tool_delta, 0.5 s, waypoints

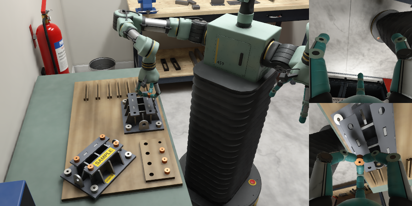R -28 775 1098, -1 100 0, -72 0 69, 15, tips 0 -18 132, 13 7 132, -13 7 133. L 458 567 760, 0 100 0, -76 0 65, 142, tips 0 82 147, 71 -41 147, -71 -41 147. Base. Camera 1753, 0 60 80, 100 1 0

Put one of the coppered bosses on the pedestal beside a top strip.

R460560517500499514486t500505497i491496494m512495492 L500501500500500500500 B500500500
